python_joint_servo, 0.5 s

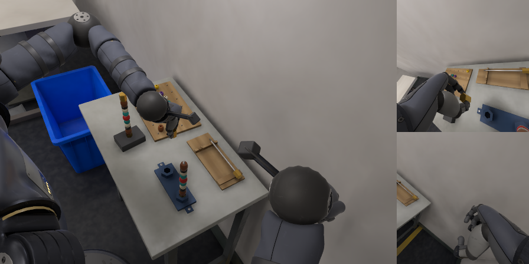R joints 132 82 -106 113 -94 79 -148, 478 -391 385, 0 0 -100, 100 0 0, 21, tips 16 22 106, 17 73 107, 6 44 74, -10 40 66, -22 39 59. L joints 97 17 -101 109 64 -101 126, 501 46 211, 0 1 -100, -82 -58 -1, 6, tips 15 -33 124, 15 -64 125, 6 -45 63, -10 -42 56, -22 -42 51. Torso joints 726. Base. Camera 143 -465 895, 45 50 -74, 78 -62 6
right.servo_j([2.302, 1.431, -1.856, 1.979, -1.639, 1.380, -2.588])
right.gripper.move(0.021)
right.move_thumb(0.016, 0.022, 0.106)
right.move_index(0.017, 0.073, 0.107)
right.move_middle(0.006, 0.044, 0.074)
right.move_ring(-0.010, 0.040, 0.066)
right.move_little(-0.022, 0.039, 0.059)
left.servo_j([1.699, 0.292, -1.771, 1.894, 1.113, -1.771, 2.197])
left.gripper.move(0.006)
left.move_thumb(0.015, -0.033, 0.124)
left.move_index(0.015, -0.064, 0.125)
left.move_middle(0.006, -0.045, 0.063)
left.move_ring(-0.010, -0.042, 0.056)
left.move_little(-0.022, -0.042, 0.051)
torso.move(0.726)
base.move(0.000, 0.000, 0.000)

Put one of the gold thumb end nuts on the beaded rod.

right.servo_j([2.300, 1.431, -1.857, 1.981, -1.641, 1.378, -2.586])
right.move_thumb(0.016, 0.023, 0.106)
right.move_middle(0.006, 0.044, 0.073)
right.move_ring(-0.010, 0.040, 0.065)
right.move_little(-0.021, 0.039, 0.059)
left.servo_j([1.748, 0.049, -1.692, 1.811, 1.175, -1.782, 2.142])
left.gripper.move(0.000)
left.move_thumb(0.016, -0.042, 0.121)
left.move_index(0.017, -0.054, 0.122)
left.move_middle(0.006, -0.045, 0.062)
left.move_ring(-0.010, -0.043, 0.056)
left.move_little(-0.022, -0.042, 0.050)
torso.move(0.727)
